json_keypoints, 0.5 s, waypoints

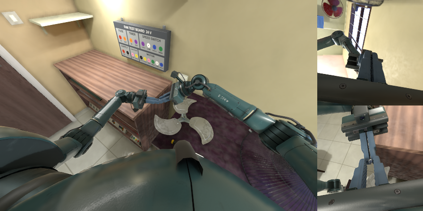R 500 79 988, -1 77 -64, 100 1 0, 15. L 501 102 970, 1 -100 0, 100 1 0, 2. Base. Head 11 49. Camera 106 16 1394, 65 13 -75, 20 -98 0
{"right": {"points": [500.7, -13.0, 1064.8, 482.4, 79.3, 988.3, 517.2, 79.6, 988.2]}, "left": {"points": [499.7, 221.8, 969.9, 511.5, 101.9, 970.3, 489.5, 101.7, 970.4]}, "base": [0.0, 0.0, 0.000], "head": [0.200, 0.850]}

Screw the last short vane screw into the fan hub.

{"right": {"points": [501.5, -11.3, 1063.3, 483.2, 81.0, 986.8, 518.0, 81.3, 986.7]}, "left": {"points": [499.8, 221.8, 969.9, 510.6, 101.8, 970.4, 490.6, 101.7, 970.4]}, "head": [0.201, 0.847]}
